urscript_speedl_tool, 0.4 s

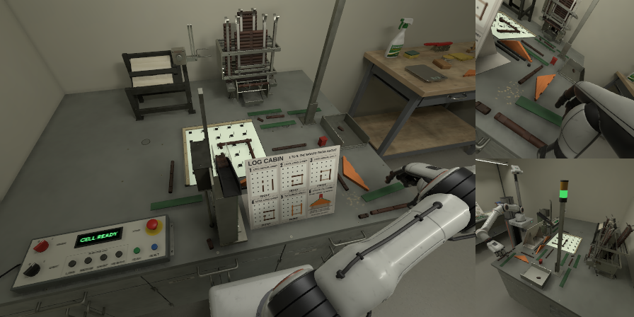R 677 777 531, -9 100 -1, -27 -1 96, 70, tips 22 5 177, 22 130 178, 9 62 105, -14 57 94, -30 56 85. Base. Head -12 47. Camera 1642, 0 73 68, 100 0 0

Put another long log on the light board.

speedl(in_tool([0.000, 0.000, 0.000, 0.00, 0.00, 0.00]), a=5)
rq_move(172)
set_thumb([0.000, 0.031, -0.010])
set_index([-0.002, -0.038, -0.007])
set_middle([0.000, 0.000, 0.000])
set_ring([0.000, 0.000, 0.000])
set_little([0.000, 0.000, 0.000])
set_base([0.000, 0.000, 0.000])
set_head([0.00, 0.00])
